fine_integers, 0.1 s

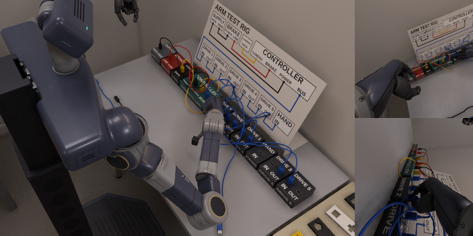R 554 -28 58, 75 12 -65, 0 98 19, 0, tips 8 42 122, 15 65 127, 6 45 62, -10 43 56, -22 41 51. L 377 363 313, 1 -34 -94, -100 -1 0, 15, tips 16 -26 124, 15 -68 125, 6 -43 74, -10 -40 66, -21 -39 60. Base. Camera -115 -774 1117, 35 57 -74, 85 -53 0
55354,-2838,5814,1014,22848,2135,0,831,4242,12227,1499,6516,12683,643,4476,6240,-1015,4337,5561,-2189,4135,5055,37730,36260,31271,20387,-20258,3648,1455,1557,-2620,12406,1513,-6836,12509,650,-4314,7381,-969,-4017,6573,-2095,-3932,5965,0,0,0

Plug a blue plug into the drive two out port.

55502,-2403,5823,574,22996,976,0,1487,3547,12287,1591,5784,12374,644,4373,7104,-1014,4174,6178,-2141,3925,5514,37921,36226,31231,20390,-20255,3621,1436,1536,-2580,12408,1459,-6851,12500,645,-4327,7404,-971,-4017,6568,-2069,-3933,5982,17,-6,1
